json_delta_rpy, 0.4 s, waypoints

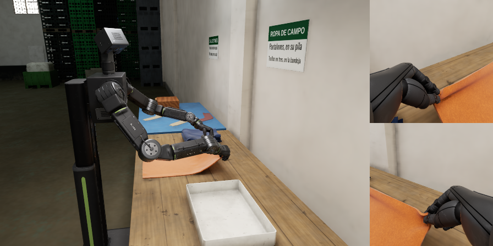R 628 -129 901, 6 58 -81, 98 14 17, 0, tips 13 36 105, 18 45 106, 2 43 107, -10 39 102, -23 39 92. L 628 134 900, 6 -57 -82, -98 14 -17, 0, tips 12 -31 105, 19 -43 106, 6 -42 106, -11 -38 103, -24 -39 92. Base. Camera 234 -1405 1470, 14 95 -28, 99 -15 -1

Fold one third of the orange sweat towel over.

{"right": {"position": {"x": 2.6, "y": -0.6, "z": 0.3}, "rotation": {"roll": -0.2, "pitch": -0.1, "yaw": -0.1}, "thumb": {"thumb_x": 4.4, "thumb_y": 33.5, "thumb_z": -19.2}, "index": {"index_x": -1.4, "index_y": -20.6, "index_z": -9.4}, "middle": {"middle_x": 2.6, "middle_y": -12.6, "middle_z": -7.2}, "ring": {"ring_x": 0.0, "ring_y": -0.1, "ring_z": 0.0}, "little": {"little_x": 0.1, "little_y": 0.0, "little_z": 0.0}}, "left": {"position": {"x": 3.1, "y": 0.3, "z": -0.2}, "rotation": {"roll": 0.2, "pitch": -0.1, "yaw": 0.2}, "thumb": {"thumb_x": 5.3, "thumb_y": -35.0, "thumb_z": -19.3}, "index": {"index_x": -3.8, "index_y": 19.8, "index_z": -10.0}, "middle": {"middle_x": -1.7, "middle_y": 10.8, "middle_z": -6.1}, "ring": {"ring_x": 0.0, "ring_y": -0.8, "ring_z": -0.1}, "little": {"little_x": 0.0, "little_y": 0.1, "little_z": 0.0}}, "base": {"forward": 0.1, "left": 0.0, "turn_left": 0.0}}
